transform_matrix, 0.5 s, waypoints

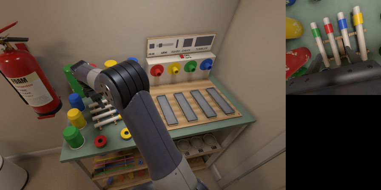R 576 253 89, 12 -15 -98, -96 -26 -8, 70. Base. Head -12 44. Camera 22 137 637, 70 -15 -70, -21 -98 0
matrix: 0.240 -0.964 0.117 0.576 -0.955 -0.256 -0.148 0.253 0.173 -0.077 -0.982 0.089; gripper: 0.070
base: 0.000 0.000 0.000
head: -0.210 0.768

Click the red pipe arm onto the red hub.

matrix: 0.232 -0.966 0.115 0.581 -0.958 -0.247 -0.143 0.244 0.167 -0.077 -0.983 0.023; gripper: 0.038
base: 0.000 0.000 0.001
